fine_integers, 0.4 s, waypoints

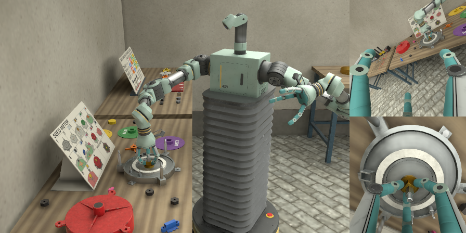R 623 -179 48, -8 1 -100, 82 57 -6, 24, tips 0 -18 145, 20 12 146, -18 8 144. L 364 341 333, 71 -64 -29, -69 -72 -11, 142, tips 0 82 147, 71 -41 147, -71 -41 147. Base. Camera 1769 741 844, -77 -52 -37, -55 84 -3
62277,-17934,4801,-14275,-27076,405,2424,0,-1780,14462,2004,1161,14618,-1788,751,14425,36370,34055,33258,20729,-9264,16017,14210,0,8201,14657,7110,-4105,14652,-7111,-4104,14652,0,0,0

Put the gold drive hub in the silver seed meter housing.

62224,-17878,4654,-14276,-27074,424,4739,0,-2923,14598,2911,1731,14669,-2948,1765,14604,36380,34061,33262,20734,-9263,16008,14210,0,8202,14656,7110,-4105,14652,-7111,-4104,14652,11,10,1
